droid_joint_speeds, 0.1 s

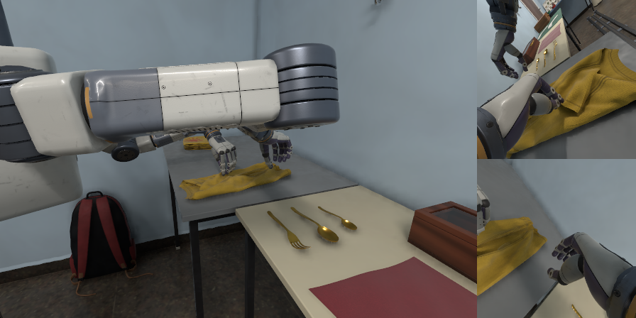R joints 98 44 -109 103 38 -49 75, 657 -163 888, 28 2 -96, 95 17 28, 27, tips 15 26 124, 21 68 125, 4 68 125, -13 68 122, -28 71 109. L joints 53 14 -38 68 84 -85 -68, 596 20 819, 2 -21 -98, 18 96 -20, 0, tips 13 -49 123, 22 -51 126, 2 -47 125, -13 -47 121, -28 -49 109. Torso joints 601. Camera 42 -628 1142, 66 68 -31, 72 -70 0

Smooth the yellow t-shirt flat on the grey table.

[0.00, 0.00, 0.00, 0.00, 0.00, 0.00, 0.00, 0.71, 0.000, 0.000, 0.000, 0.000, 0.000, 0.000, 0.000, 0.000, 0.000, 0.000, 0.000, 0.000, 0.000, 0.000, 0.000, 0.00, 0.00, 0.00, 0.00, 0.00, 0.00, 0.00, 1.00, 0.000, 0.000, 0.000, 0.000, 0.000, 0.000, 0.000, 0.000, 0.000, 0.000, 0.000, 0.000, 0.000, 0.000, 0.000, 0.000]
